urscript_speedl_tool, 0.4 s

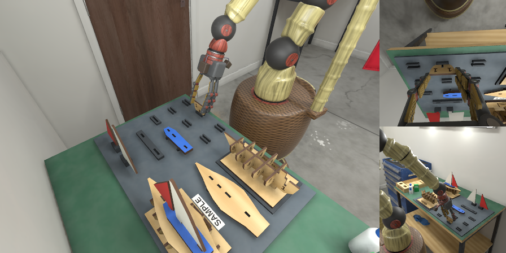R 20 494 653, -30 93 -23, 61 0 -79, 70. Base. Camera 1361, -2 69 73, 100 4 0

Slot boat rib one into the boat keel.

speedl(in_tool([-0.073, 0.068, -0.161, -0.09, 0.00, -0.24]), a=5)
rq_move(139)
set_base([0.000, 0.000, 0.000])
